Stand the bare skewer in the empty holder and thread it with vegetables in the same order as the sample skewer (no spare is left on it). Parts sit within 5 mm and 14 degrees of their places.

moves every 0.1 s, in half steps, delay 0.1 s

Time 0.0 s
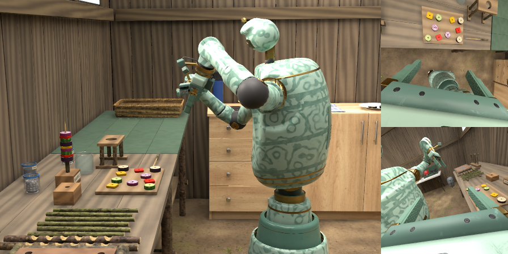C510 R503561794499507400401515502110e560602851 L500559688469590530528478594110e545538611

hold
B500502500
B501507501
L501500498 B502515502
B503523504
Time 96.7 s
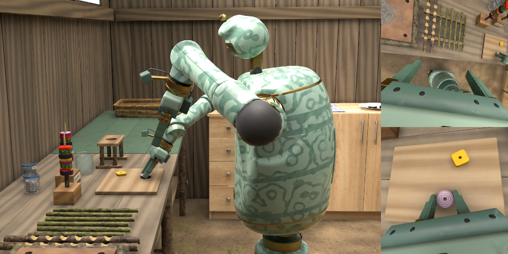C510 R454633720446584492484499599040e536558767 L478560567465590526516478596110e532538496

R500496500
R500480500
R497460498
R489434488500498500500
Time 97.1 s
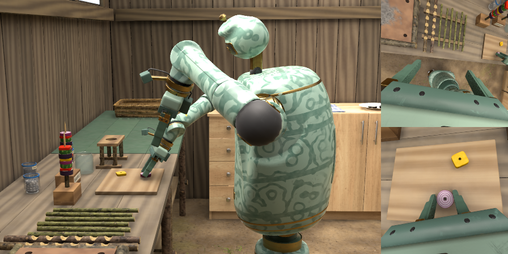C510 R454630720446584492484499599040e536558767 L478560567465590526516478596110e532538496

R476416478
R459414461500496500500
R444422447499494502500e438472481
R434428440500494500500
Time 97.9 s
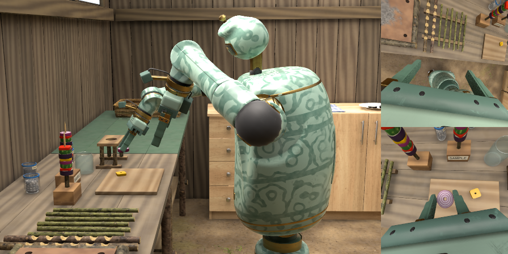C510 R434600701447584488477499597040e517548759 L478559567465590526516478596110e532538496

R432434439499494502500
R432434439500494500500
R433434437500494500500
R433436437499496502500
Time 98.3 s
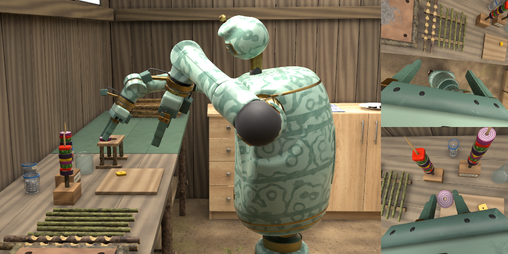C510 R418585687447584486473499596040e499540744 L478559567465590526516478596110e532538496

R436442441499496502500
R436446444499496502500
R440452446501496503500
R454464458501496503500
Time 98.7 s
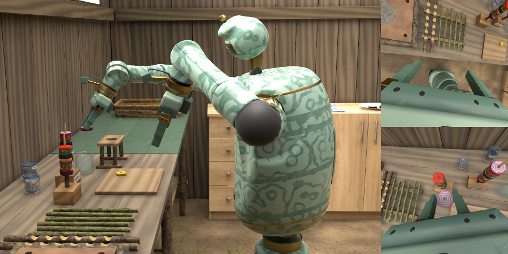C510 R404574674448584484470500595040e490535729 L478560567465590526516478596110e532538496

R468476472
R484490487
hold
R502500501500500500500
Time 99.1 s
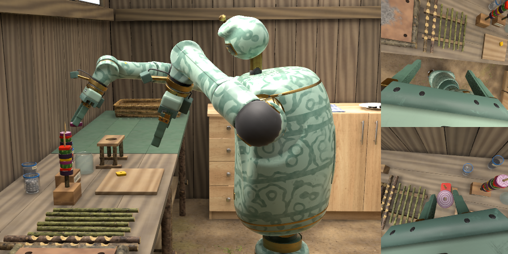C510 R400571670447583483469499595040e487534723 L478560567465590526516478596110e532538496

R502500501
hold
R498500499
R486500496
R472500491
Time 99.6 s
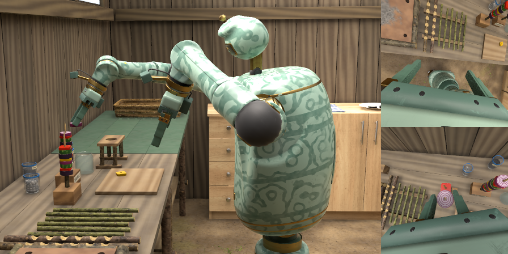C510 R400571670447583483469499595040e487534722 L478560567465590526516478596110e532538496

R460502488
R458506487
R468516491
R482528495
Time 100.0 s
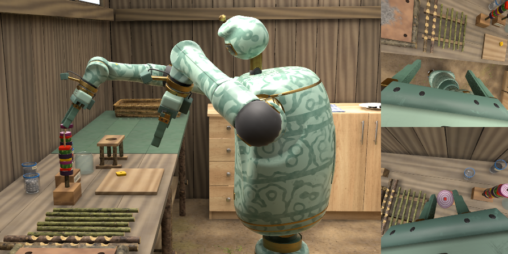C510 R391573668448584483469499595040e483536712 L478560567465590526516478596110e532538496

R494536498
R500540500
R502546501
R502548501
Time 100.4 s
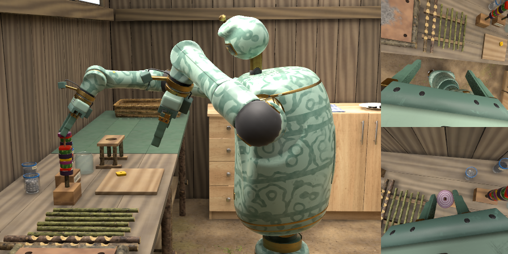C510 R390582667447583483469499595040e482541712 L478560567465590526516478596110e532538496

R502540501
R502528501
R500514500
hold
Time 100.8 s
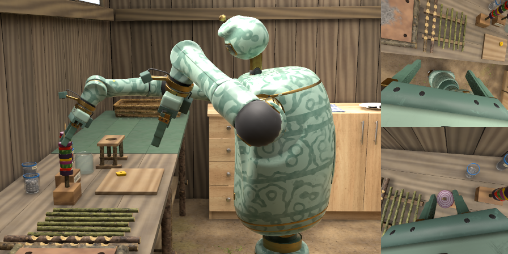C510 R390588668448583483469499595040e482544713 L478560567465590526516478596110e532538496

hold
R503498499
hold
hold
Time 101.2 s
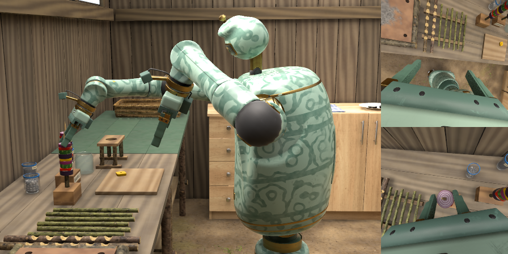C510 R390588667447583483469499595040e482544713 L478560567465590526516478596110e532538496

R500498500500500500514
hold
hold
hold
R504498501
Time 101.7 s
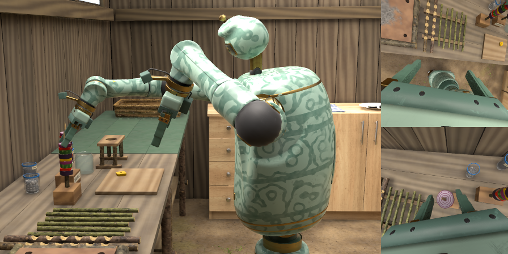C510 R390588667448583483469499595054e482544713 L478560567465590526516478596110e532538496

R517496506
R535490513500500500503
R561482520
R581476526500500500504
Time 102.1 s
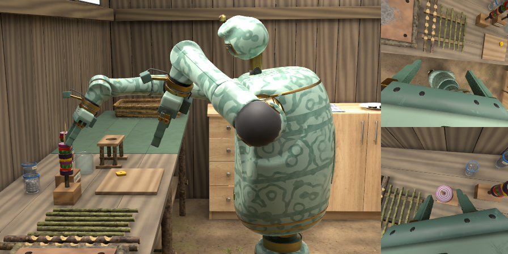C510 R397587670447583483469499595057e485542721 L478560567466590526516478596110e532538496

R593472530
R597470530500500500507
R596468529
R587470528499500497500
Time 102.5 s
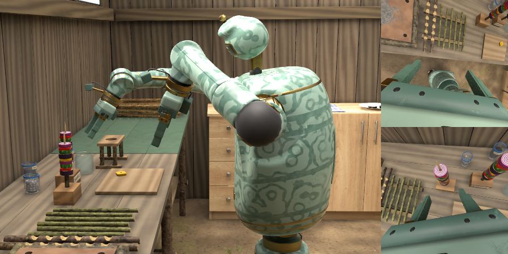C510 R416580676446583483469499595068e495538738 L478560567466590526516478596110e532538496

R565478521
R543486514
R520494506
R508496503501500498503
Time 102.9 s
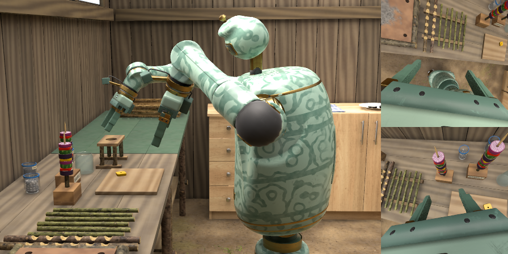C510 R426577679447583483469499595068e501536744 L478560567465590526516478596110e532538496

hold
hold
hold
R500500500
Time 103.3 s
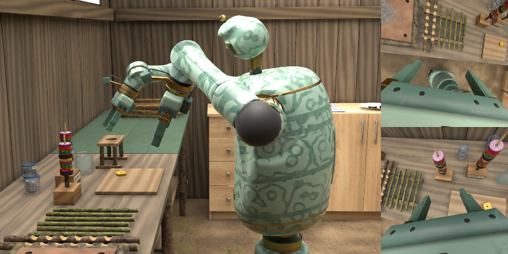C510 R426577679447584484469499595071e501536744 L478560567465590526516478596110e532538496

hold
hold
hold
hold
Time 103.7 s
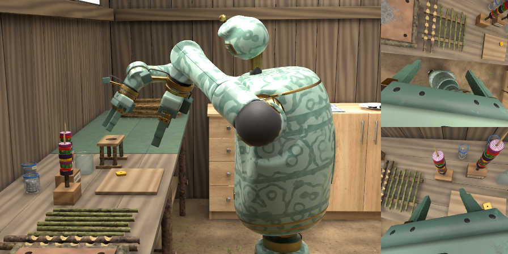C510 R426577679448584484469499595071e501536744 L478560567465590526516478596110e532538496

hold
hold
hold
hold
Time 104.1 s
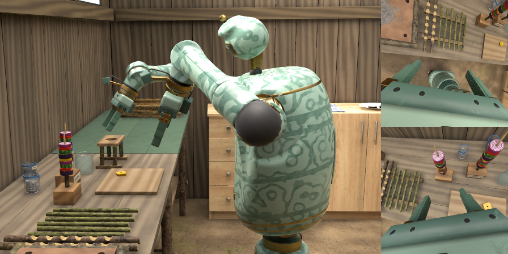C510 R426577679448584484469499595071e501536744 L478560567465590526516478596110e532538496

done
